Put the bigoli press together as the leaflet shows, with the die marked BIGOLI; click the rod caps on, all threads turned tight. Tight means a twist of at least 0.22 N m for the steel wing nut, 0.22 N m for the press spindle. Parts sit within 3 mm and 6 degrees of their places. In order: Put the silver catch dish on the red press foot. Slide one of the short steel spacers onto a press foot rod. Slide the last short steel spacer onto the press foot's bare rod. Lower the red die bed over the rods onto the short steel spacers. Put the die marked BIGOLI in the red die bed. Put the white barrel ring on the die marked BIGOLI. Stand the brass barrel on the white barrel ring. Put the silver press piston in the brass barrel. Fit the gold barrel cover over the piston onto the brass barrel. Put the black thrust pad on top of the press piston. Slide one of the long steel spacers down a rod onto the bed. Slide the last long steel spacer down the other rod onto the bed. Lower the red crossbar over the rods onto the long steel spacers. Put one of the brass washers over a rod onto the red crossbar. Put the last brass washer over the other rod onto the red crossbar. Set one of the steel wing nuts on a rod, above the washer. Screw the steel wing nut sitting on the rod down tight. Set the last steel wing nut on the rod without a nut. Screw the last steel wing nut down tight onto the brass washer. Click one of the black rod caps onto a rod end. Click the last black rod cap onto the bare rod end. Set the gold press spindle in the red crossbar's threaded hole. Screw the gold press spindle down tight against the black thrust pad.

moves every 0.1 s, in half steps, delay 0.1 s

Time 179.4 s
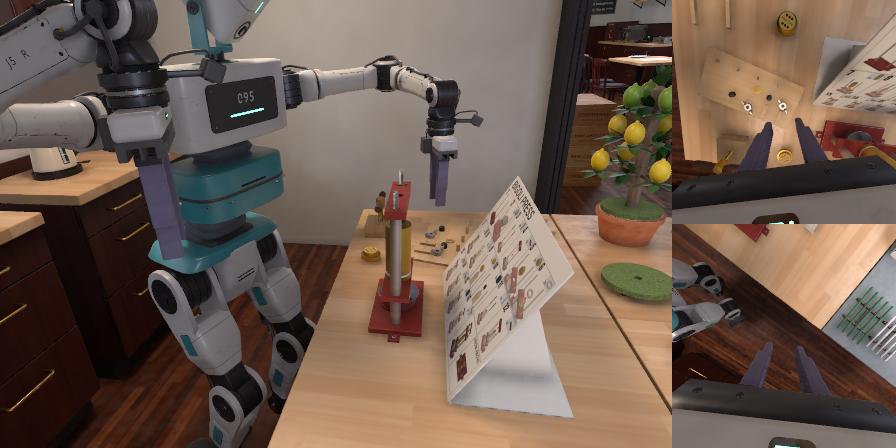C524 R448557368500600500528500404042e378516374 L563602506500600500510500400042e537527576

L540592554500482500500
L540590552501482498500e492524514
L535582547499482498500e496520507
L531570539499486498500
L521550528501490498500
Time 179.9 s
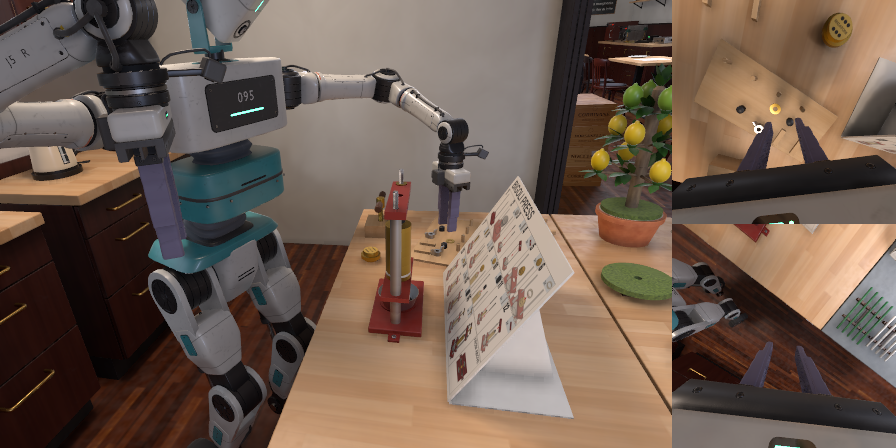C524 R448557368500600500528500404042e378516374 L573627520500600500527500404042e535534579

L514530518500494500500
L506514508
hold
hold
hold
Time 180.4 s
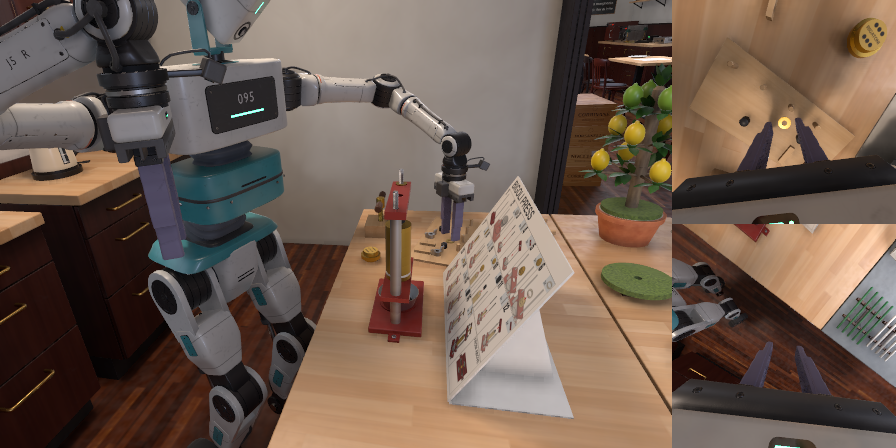C524 R448557368500600500528500404042e378516374 L577635524500600500531500405042e535538579

L502508501
L502518501
L500520500
L500516500
hold
hold
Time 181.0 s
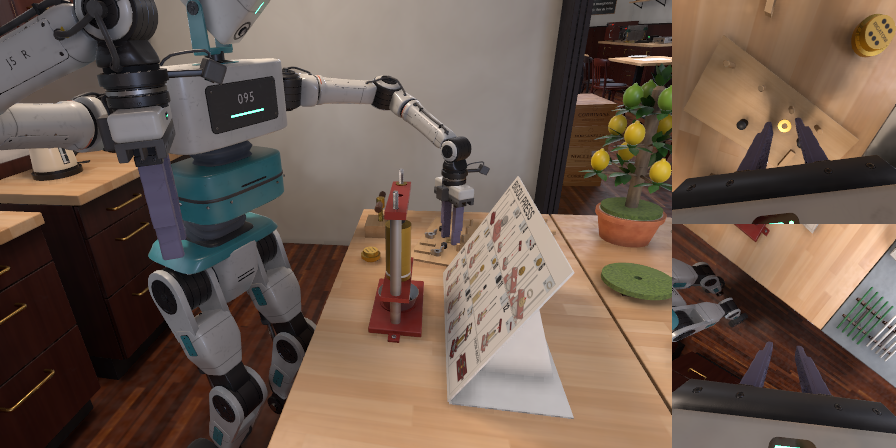C524 R448557368500600500528500404042e378516374 L577639525500600500531500405042e535539578

L500500500501500498496
hold
L500500500500500500500
L500500500499500502496
hold
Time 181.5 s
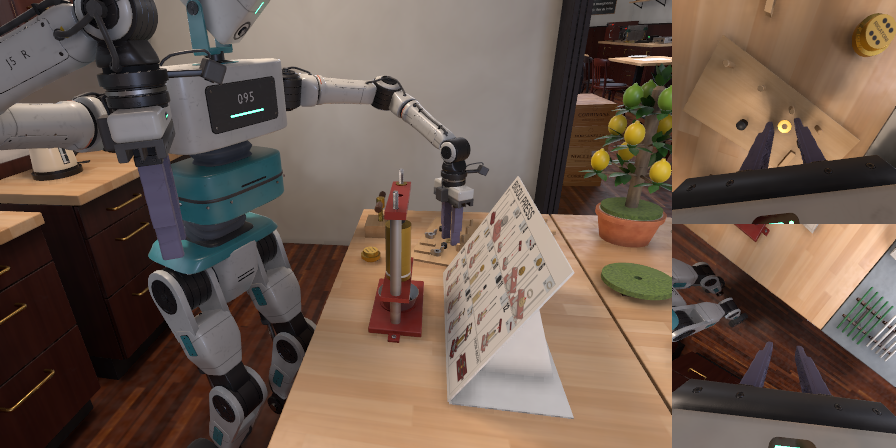C524 R448557368500600500528500404042e378516374 L577639525500600500531500405038e535539578

L500500500500500500496
hold
L500500500500500500496
hold
L500500500500500500496
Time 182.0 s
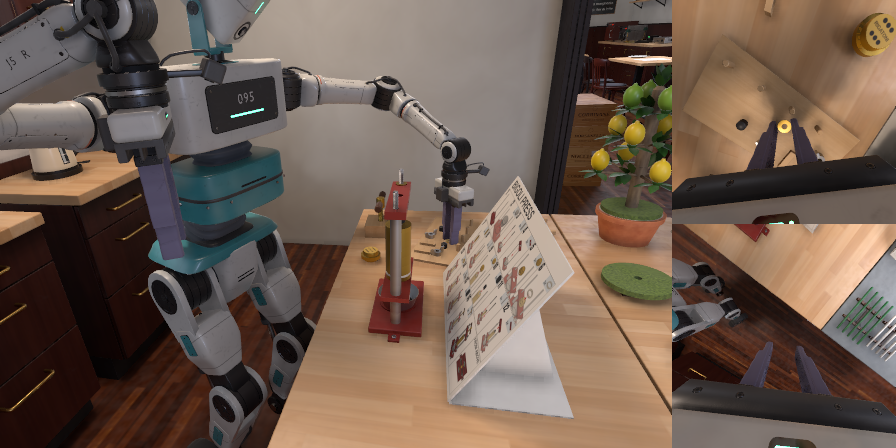C524 R448557368500600500528500404042e378516374 L577639525500600500531500405026e535539578

hold
L500500500500500500496
hold
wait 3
L499480498
L496458491
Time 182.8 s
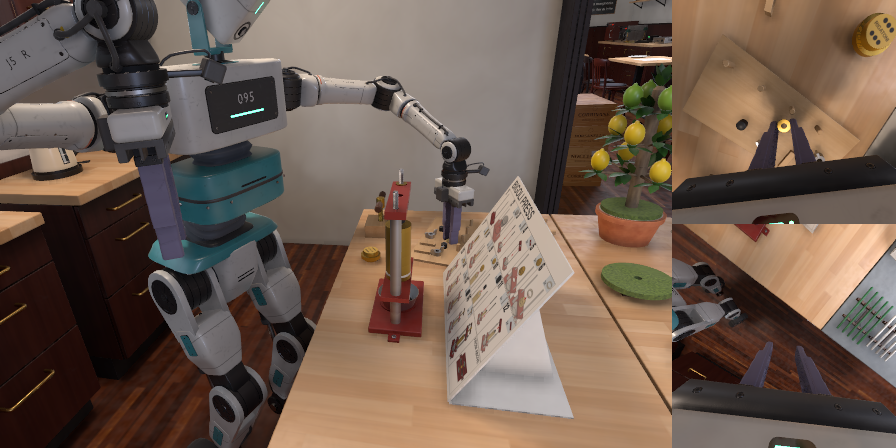C524 R448557368500600500528500404042e378516374 L577639525500600500531500405023e535539578

L484442473500506500500
L473432454500510500500
L467424437500514500500e508472484
L463422430502516501500e514468469
L459422427502516501500
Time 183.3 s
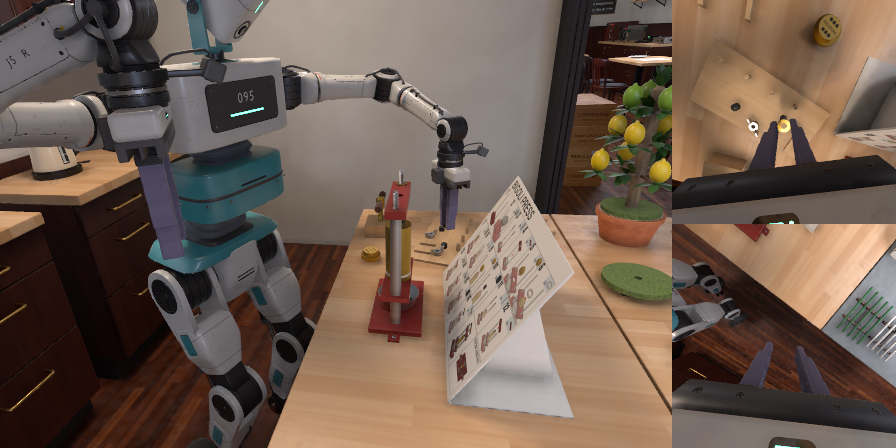C524 R448557368500600500528500404042e378516374 L571620513501600500523500403023e536534578

L459422429499516502500
L461422428499516502500
L461422428499516502500
L459422427500514500500e511462443
L459422427500514500500e509464442
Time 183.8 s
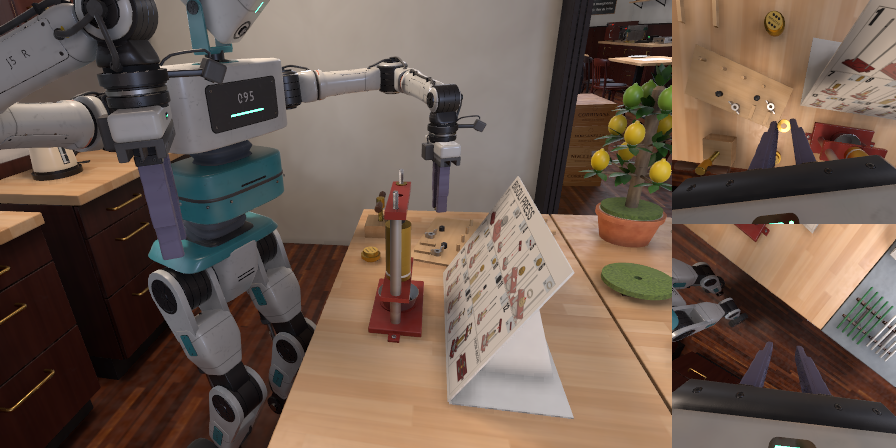C524 R448557368500600500528500404042e378516374 L560599493500600500508500400023e540526567

L461420428500516500500e506466438
L461422428499516502500e503464435
L461424430499516502500
L461422430500514500500
L462426432500514500500
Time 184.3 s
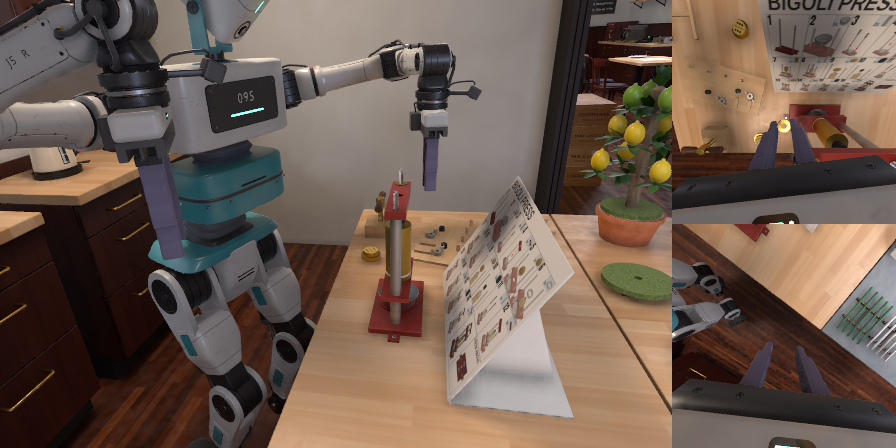C524 R448557368500600500528500404042e378516374 L549577474500600500494500400023e541516550

L464432433500514500500
L460440425500516500500
L454450415500518500500e473468416
L450466406498520499500e466474410
L449484404498522499500e462488409
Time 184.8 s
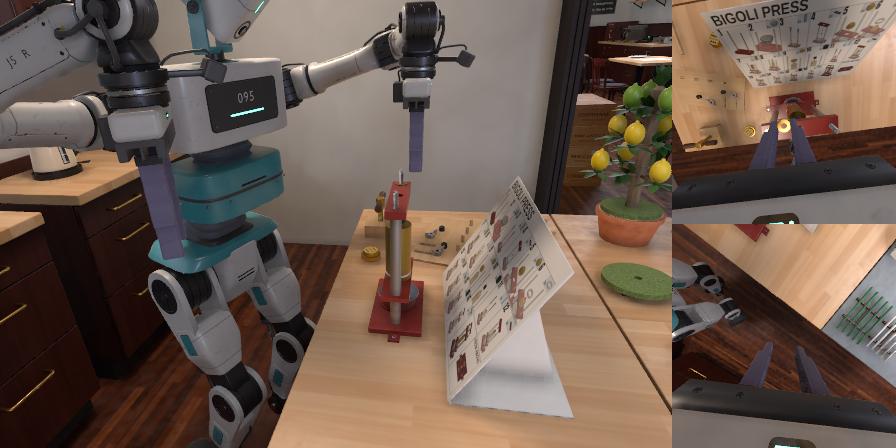C524 R448557368500600500528500404042e378516374 L538561452500600501479501402023e536507528

L453500413498520499500e462500417
L460510425498516499500e465504431
L473510447498510499500
L484506467498506499500
L492504483498504499500
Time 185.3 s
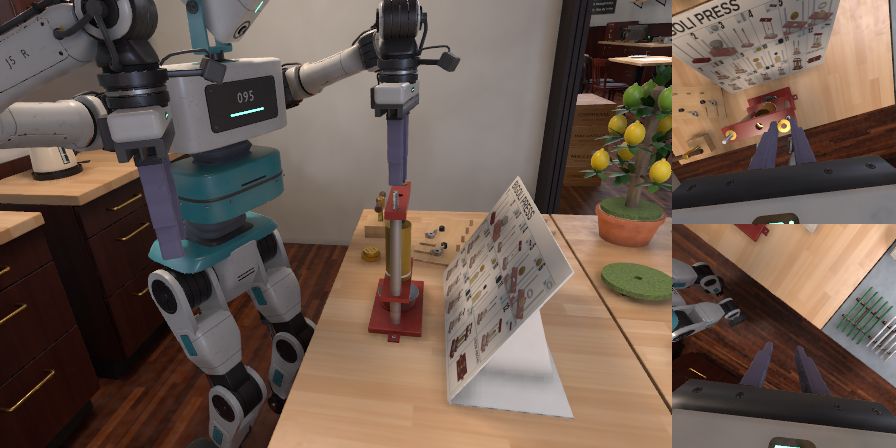C524 R448557368500600500528500404042e378516374 L527561433500600501464500407023e526506507

hold
hold
hold
L499510502
L497518503
L499518502501500502500
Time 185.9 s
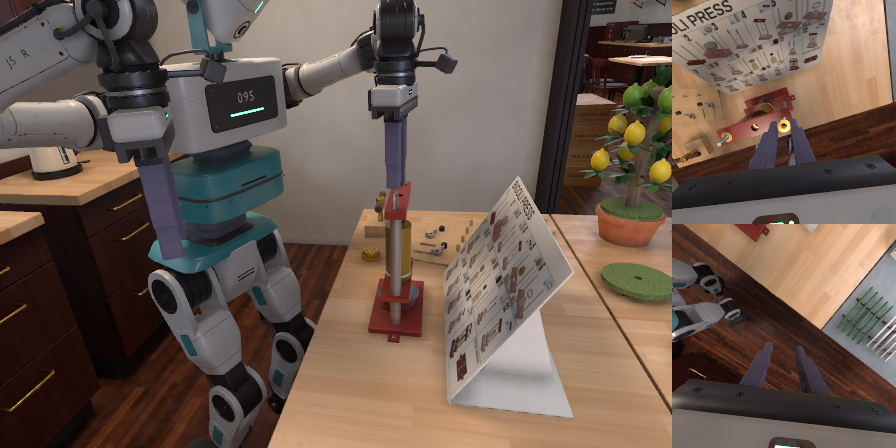C524 R448557368500600500528500404042e378516374 L526562431500600500463500407023e525507506

L500512500
L500512500
L500516500
L500528500
L500536500
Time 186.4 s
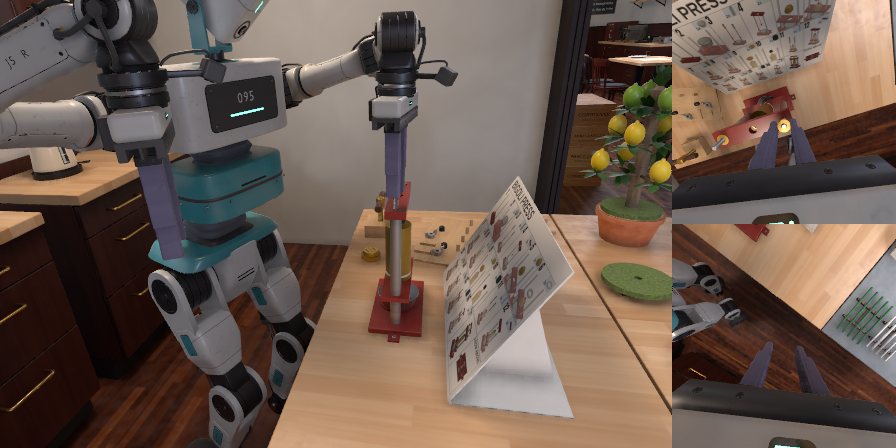C524 R448557368500600500528500404042e378516374 L526566432499600500463500407023e526509506

L500532500
L500520500
L500510500
hold
hold
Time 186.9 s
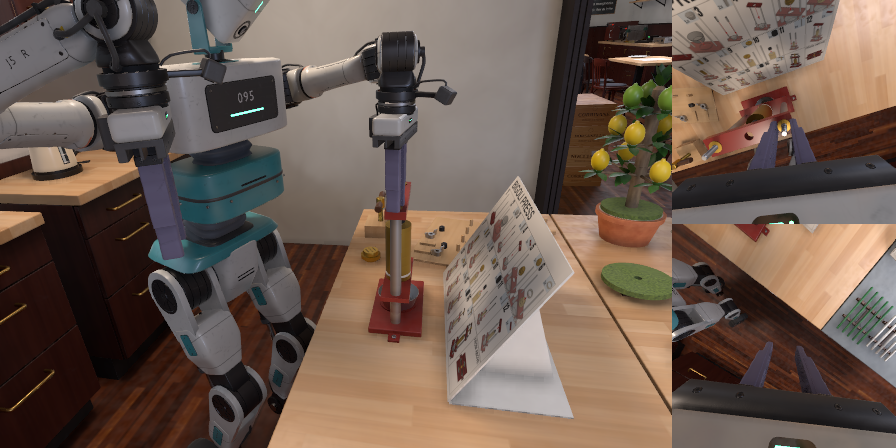C524 R448557368500600500528500404042e378516374 L526573432499600500463500407023e528513506

L500502500500500500500
hold
L500502500500500500516
hold
hold
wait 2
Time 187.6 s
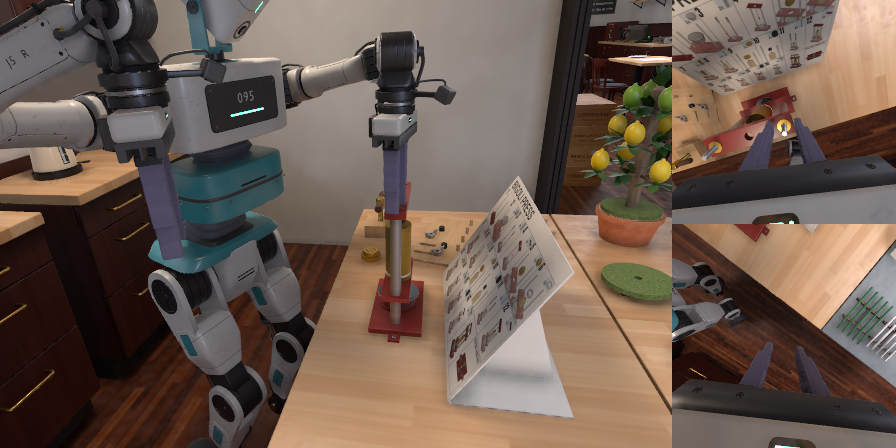C524 R448557368500600500528500404042e378516374 L526573432500600500463500407039e528513506

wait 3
L500482500
L499460502
L502446507500498500500
L507446520500494500500e500466516
L520448549500486500500
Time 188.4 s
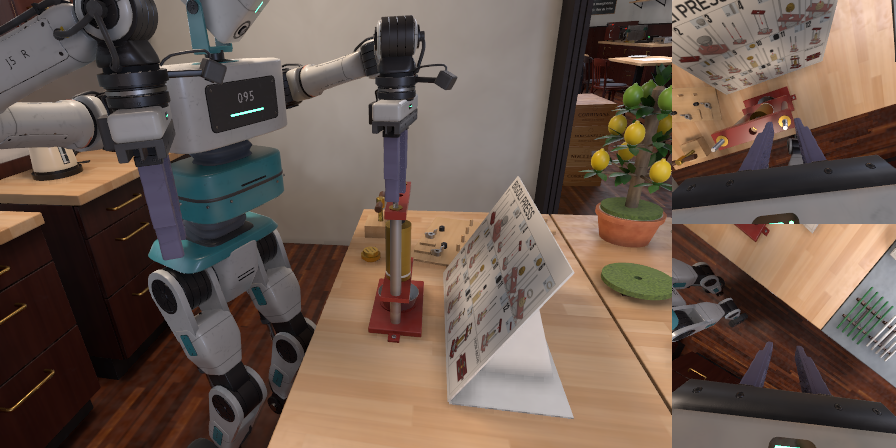C524 R448557368500600500528500404042e378516374 L526566432499600500464500407039e527510507

L531452579500480500500
L537464597500476500500
L540480606502474501500
L542506608502472501500e532504606
L540530606502472501500e527516609
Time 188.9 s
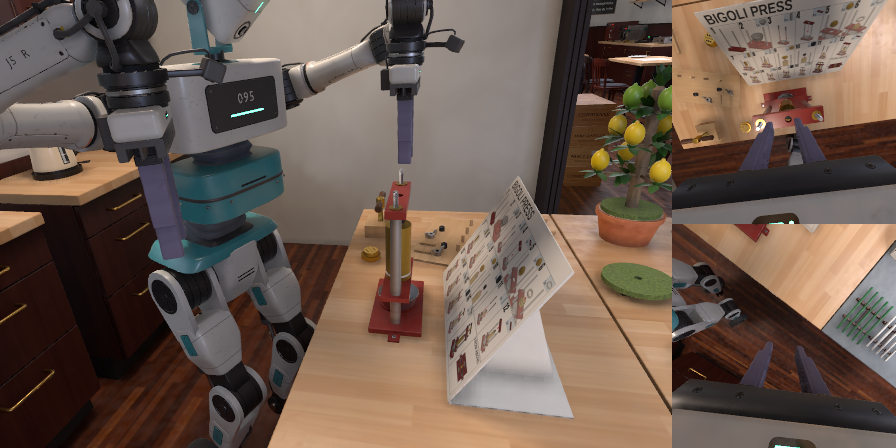C524 R448557368500600500528500404042e378516374 L534555453500600500482500402039e535504527

L537550597501476502500e521528599
L533560587501478502500e514532588
L533566585502478501500e508536587
L534568590502476501500e501536589
L536570592500476500500
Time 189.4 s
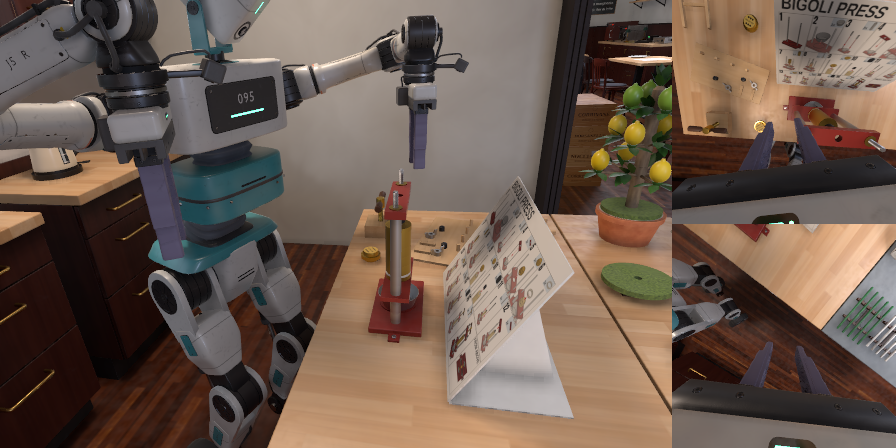C524 R448557368500600500528500404042e378516374 L544568479500600500505500400039e540511554

L534570592500478500500
L534570590502478501500
L534568590502476501500
L536570592502476499500
L536570590501476498500
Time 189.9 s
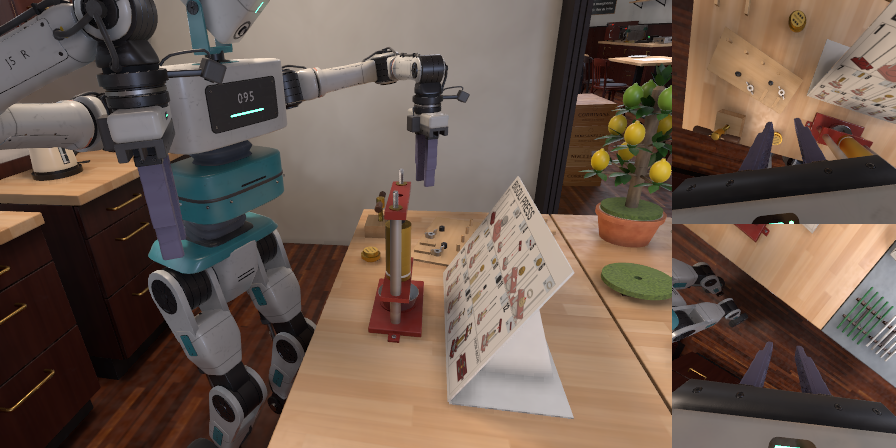C524 R448557368500600500528500404042e378516374 L554587505499600500527500404039e536522578

L533572587500478500500
L531576585500480500500e468516551
L529588572501482498500
L523596556501484498500
L514598535
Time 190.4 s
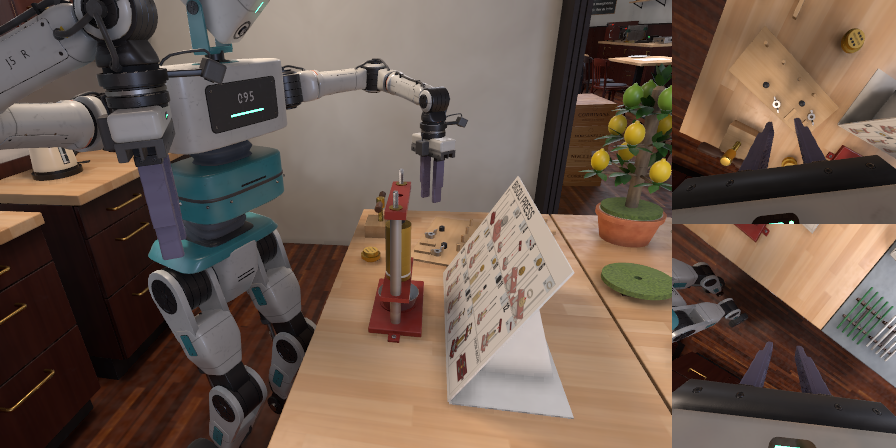C524 R448557368500600500528500404042e378516374 L562609528500600500546500411039e528528593

L508590519500496500500
L502566507
L499542502
L498520499
hold
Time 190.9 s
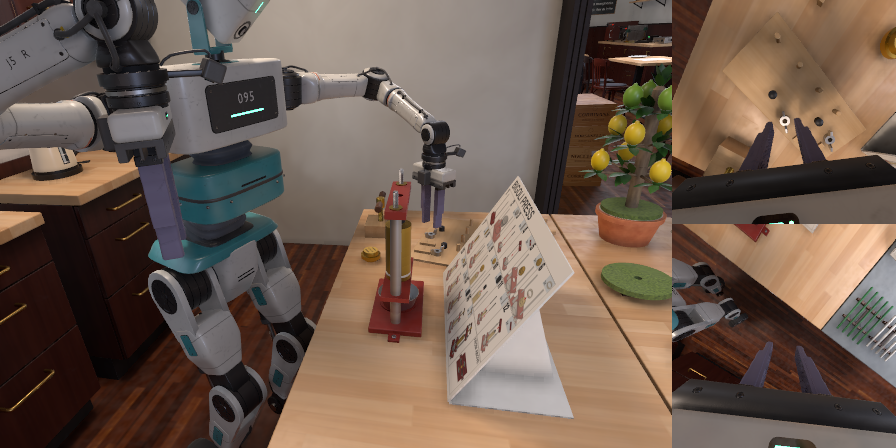C524 R448557368500600500528500404042e378516374 L564630533499600500550500413039e528534592

hold
L501520498500498500500
L501538498500496500500
L500540500501496498500
L500530500
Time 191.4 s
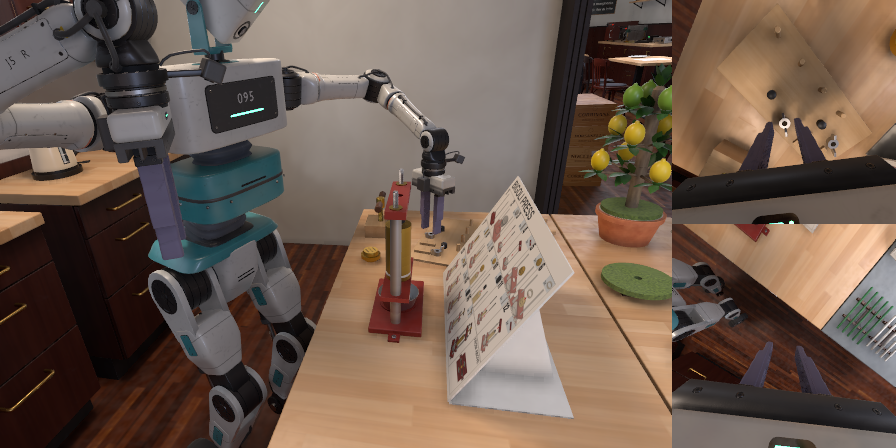C524 R448557368500600500528500404042e378516374 L564634533500600500551500414039e529535591

L501516498500500500500
hold
hold
L500498500500500500461
hold
hold
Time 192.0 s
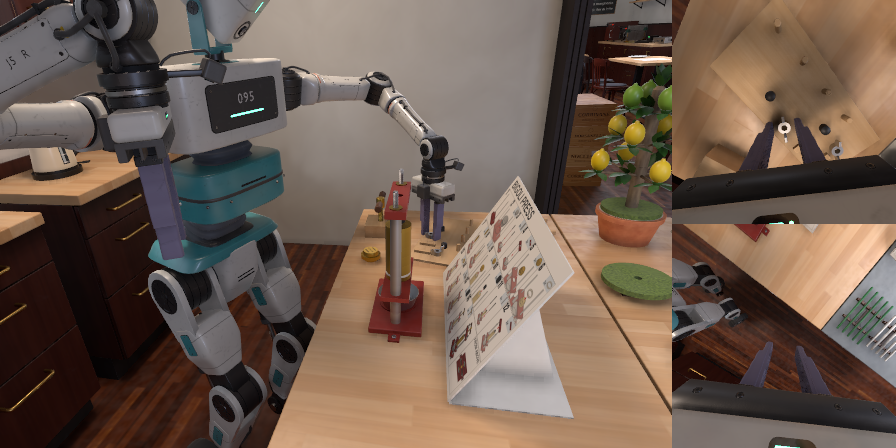C524 R448557368500600500528500404042e378516374 L564639533500600500552500415039e530537590

hold
hold
hold
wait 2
L501480498
L498456493500504500500
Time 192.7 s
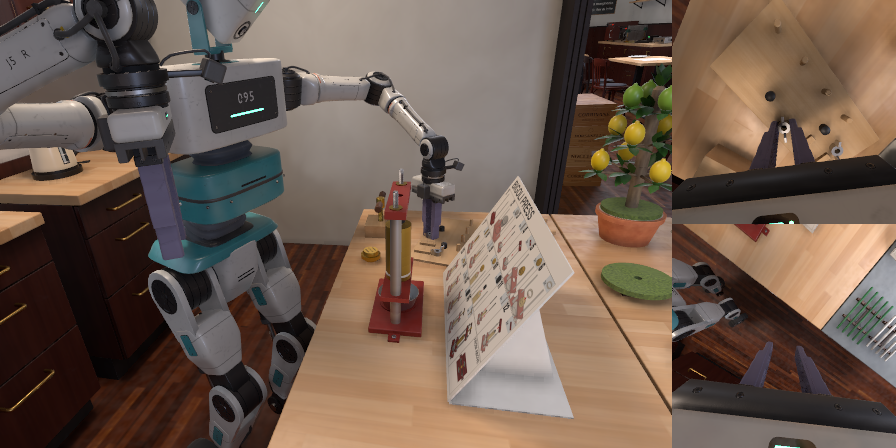C524 R448557368500600500528500404042e378516374 L564638533500600500552500415021e530537590

L488434476500518500500e498478506
L478420457500532500500e505472495
L475410446502540501500
L472408441501546502500
L471408438499546502500
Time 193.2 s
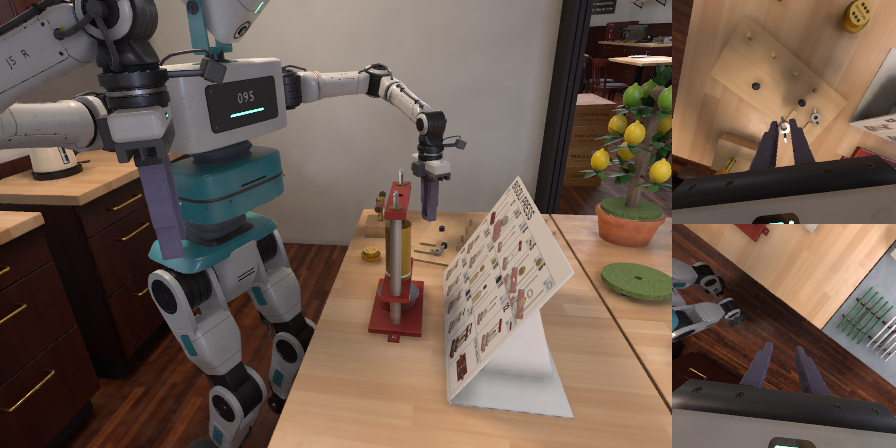C524 R448557368500600500528500404042e378516374 L560617523501600500529500404021e530531590

L471408438500546500500
L471406438500546500500
L471406438499546502500e521466452
L471406437499546502500e520460449
L471408437500546500500e517458444
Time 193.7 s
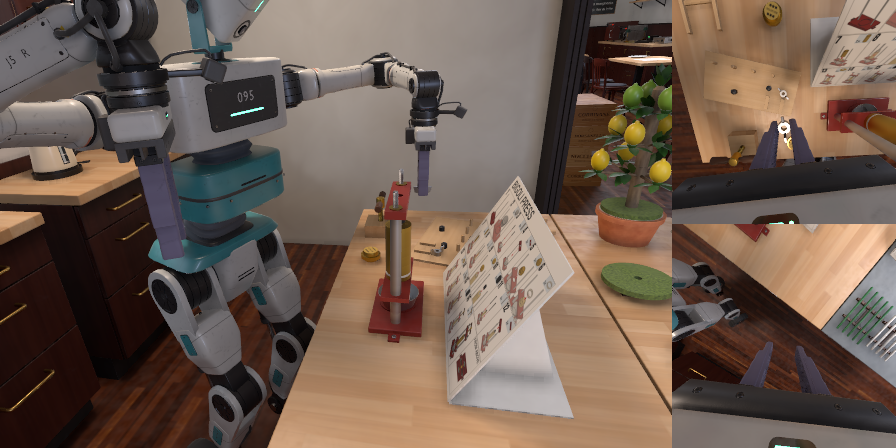C524 R448557368500600500528500404042e378515374 L552592506500600500485500401021e535524581

L471408438502546501500
L471406438502546501500
L470412434500550500500
L467422429498554499500
L464442424500556500500
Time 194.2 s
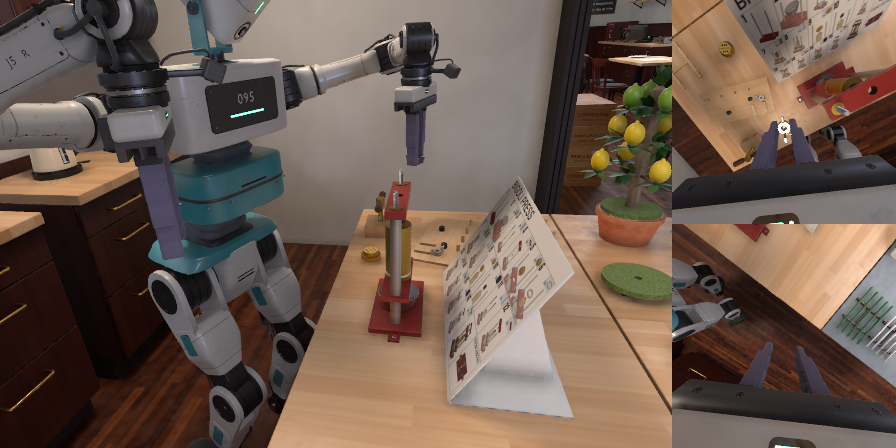C524 R448557368500600500528500404042e378516374 L544567488500600500442501419021e539513564

L463464420500558500500e501474419
L466486425500556500500e499486427
L470500434498550501500e496492437
L477506453498536501500e497500456
L485506469498522499500
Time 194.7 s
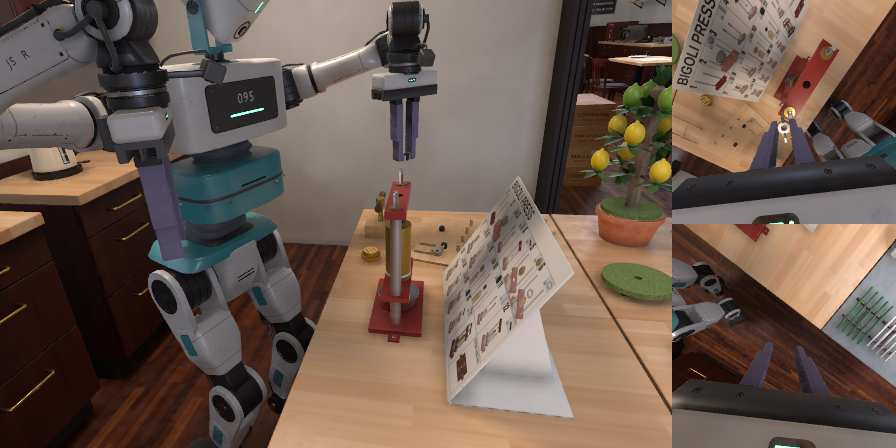C524 R448557368500600500528500404042e378516374 L534560468500600501410500457021e539507543

L493504486500510500500
L499502498500502500500
hold
hold
L500508500
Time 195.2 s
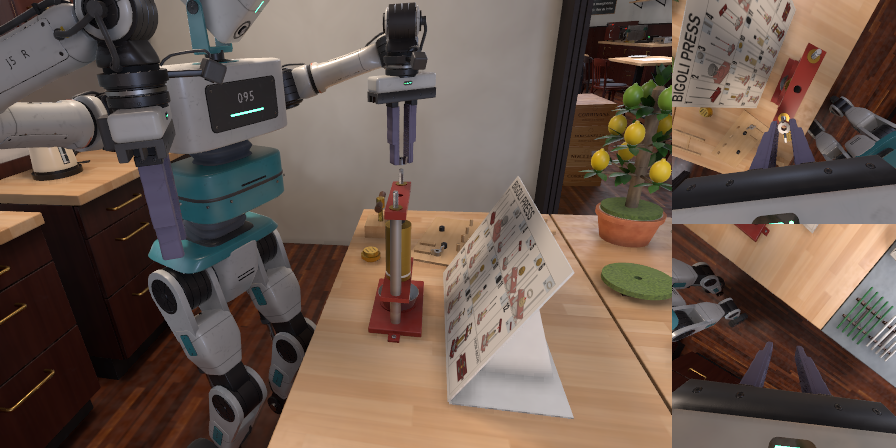C524 R448557368500600500528500404042e378516374 L533561466500600500407500463021e539508539

L500516500
L502516501
L502512501
L500514500
L500520500
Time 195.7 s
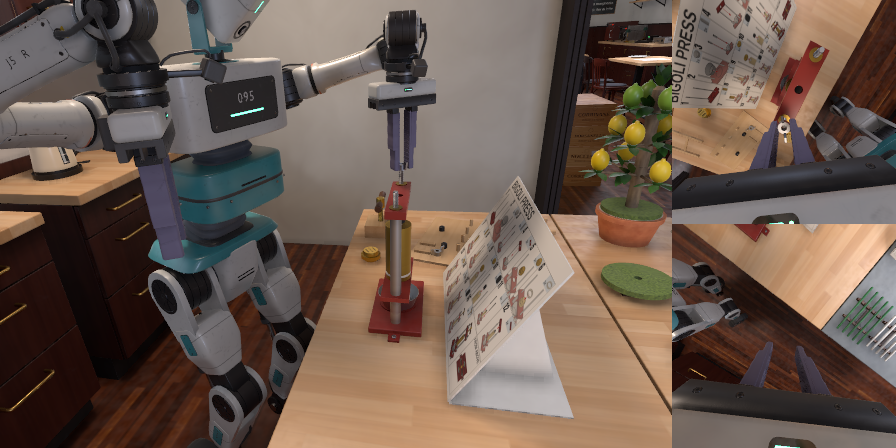C524 R448557368500600500528500404042e378516374 L533564466500600500407500463021e539509540

L500524500
L500524500
L500520500
L500514500
hold
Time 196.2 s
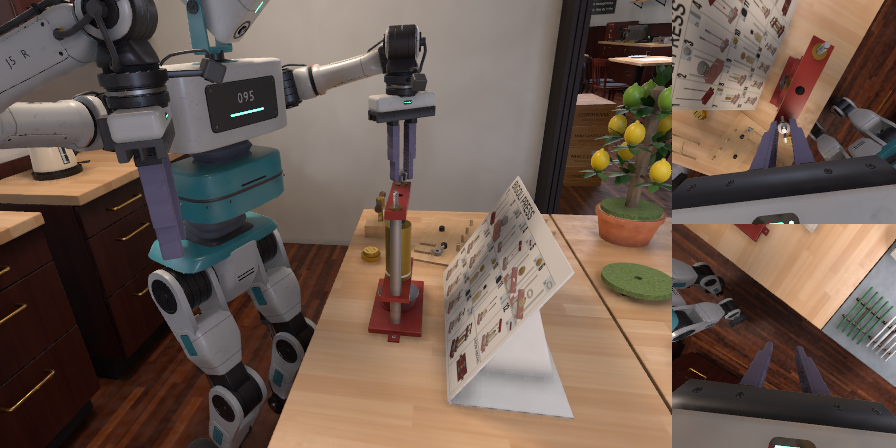C524 R448557368500600500528500404042e378516374 L533570466500600500407500463021e540512540

L502502501500508500500
L502502501500546500500
L502502501500588500500e501508502
L502502501500606500500
L502502501500610500500
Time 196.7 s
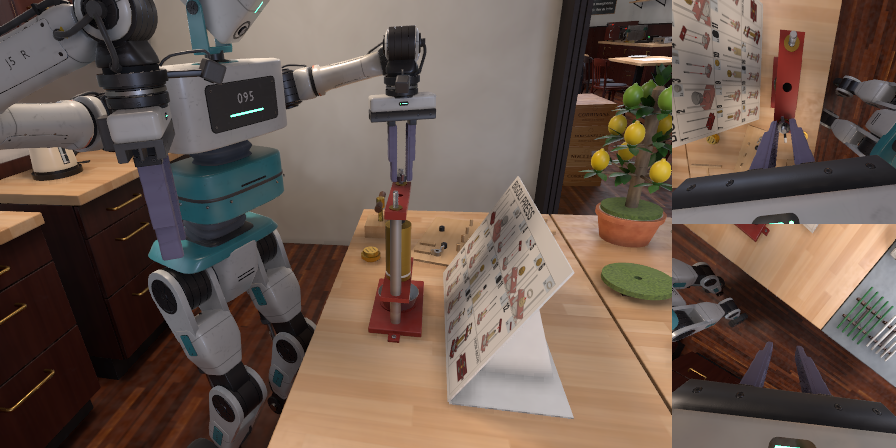C524 R448557368500600500528500404042e378516374 L533571466500600500400500507021e540513540

L502502501500610500500e502508501
L502502501500602500500
L502502501500564500500
hold
L502502501500504500500
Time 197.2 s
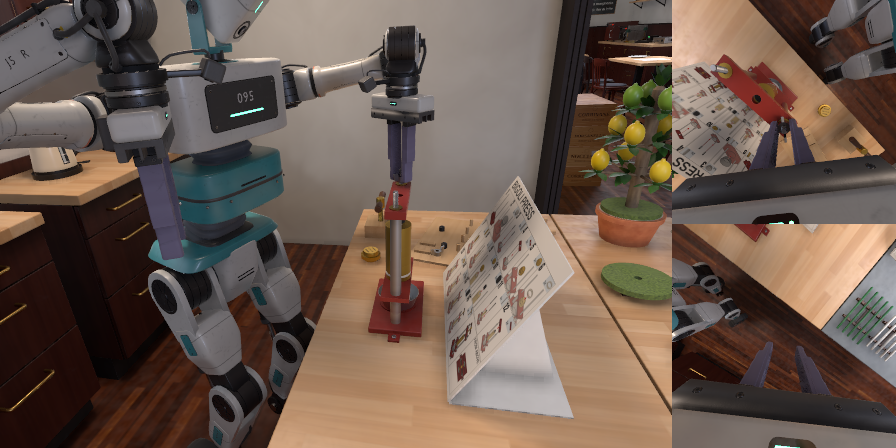C524 R448557368500600500528500404042e378516374 L533571466500600500435500576021e540516540

hold
hold
L502502501500498500531
hold
hold
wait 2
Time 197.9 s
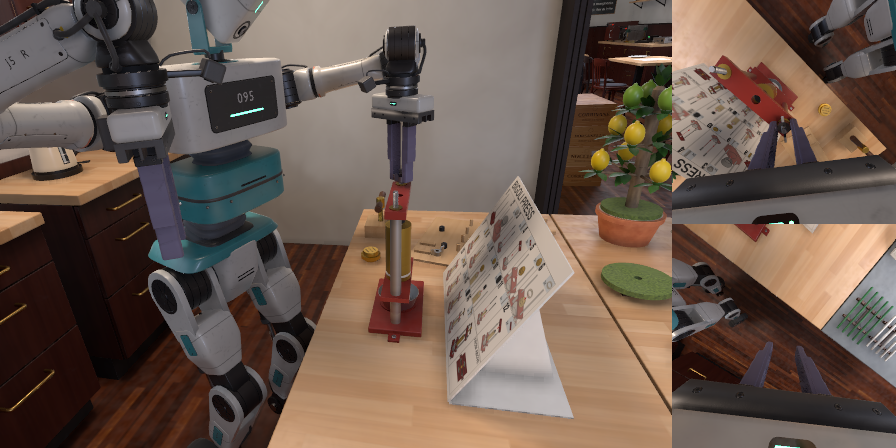C524 R448557368500600500528500404042e378516374 L533571466500600500436500577035e540516540

hold
L498496499
L495488505
L487482509
L470484503500496500500
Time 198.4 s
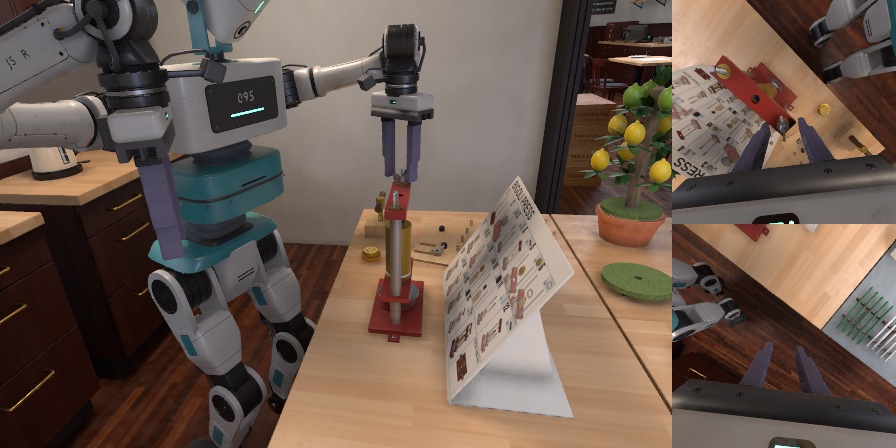C524 R448557368500600500528500404042e378516374 L533569467500600500435500576052e540516540

L456492495500490500500
L455498498500488500500
L462500511500490500500e498490501
L478500527500490500500
L492500539501488502500
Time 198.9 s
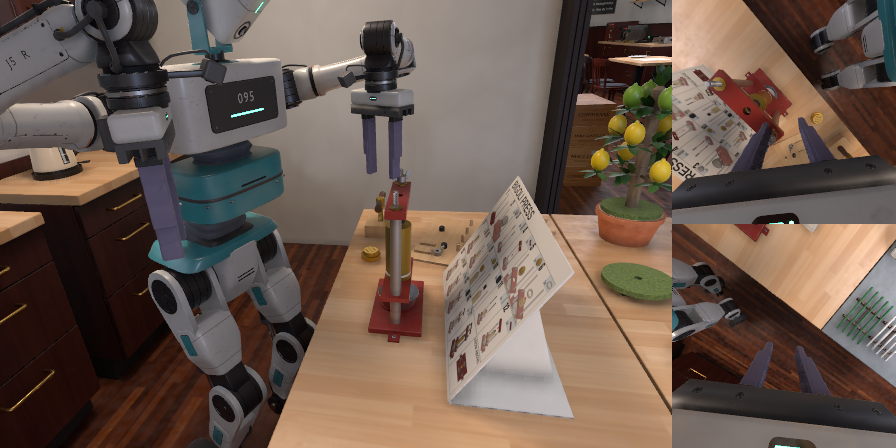C524 R448557367500600500528500404042e378516374 L523568468501600499429501571053e540513539

L512500542501488502500
L527502538502488501500
L538502529502488501500
L541500511500488500500
L534500488500488500500
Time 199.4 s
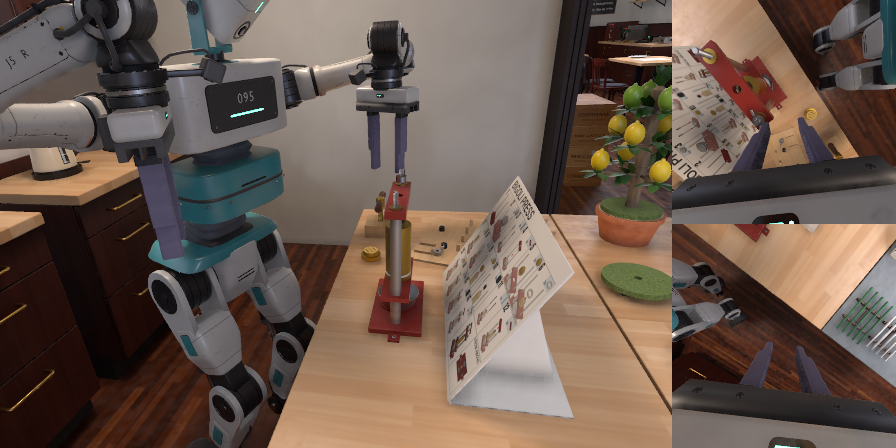C524 R448557368500600500528500404042e378516374 L528568476500600499422500563052e541514549

L524502471502488501500
L511502457501488498500
L494502451501488498500
L475500454501488498500e493488455
L463500461498490499500e493486465
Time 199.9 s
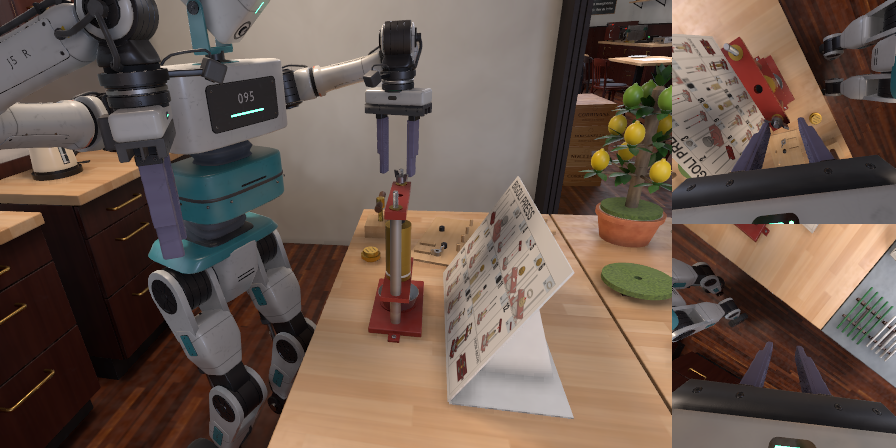C524 R448557368500600500528500404042e378516374 L531568468500600501415499553052e540514542

L458500481498490499500
L461500500498490499500
L470500519498490499500
L481500534499488502500
L496500545501488502500
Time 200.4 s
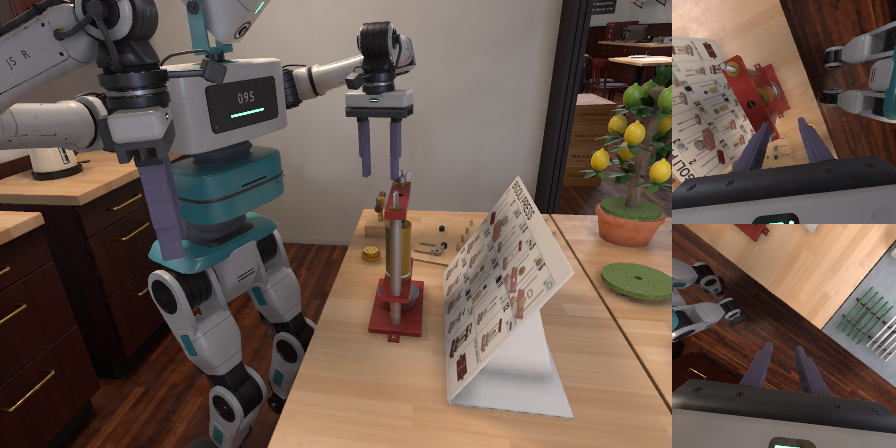C524 R448557367500600500528500404042e378516374 L522568466501600500410501544052e539512538

L515500545502488501500
L528500536502488501500
L536500522500488500500
L537500500500488500500
L534500480502488501500
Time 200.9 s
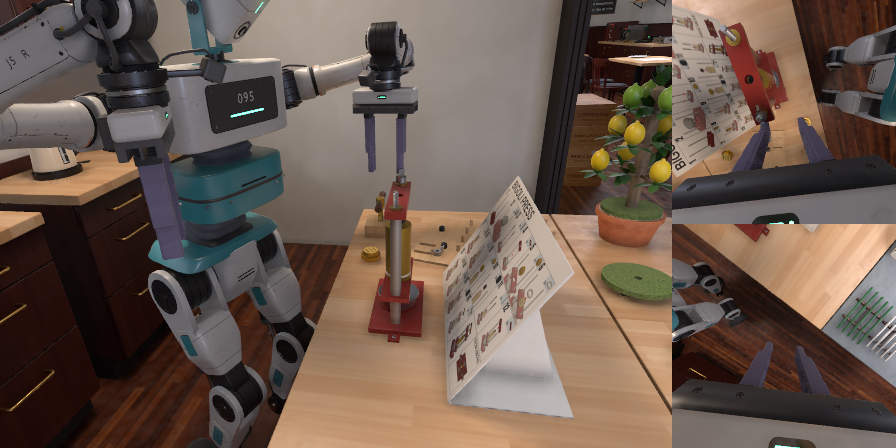C524 R448557368500600500528500404042e378516374 L527568475500600499406500534051e540513548

L522500462500488500500
L507502450501488498500
L490502450501488498500
L475502452498490499500e492490459
L465500468498490499500e493488471
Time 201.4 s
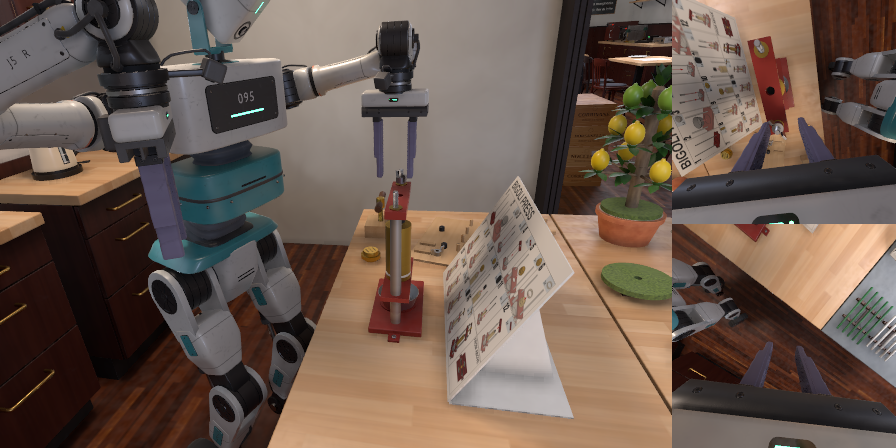C524 R448557368500600500528500404042e378516374 L529568464500600501403500523052e540513538

L462500488498490499500
L464500509498490499500
L470500527500490500500
L485498542499488502500
L500500548499488502500
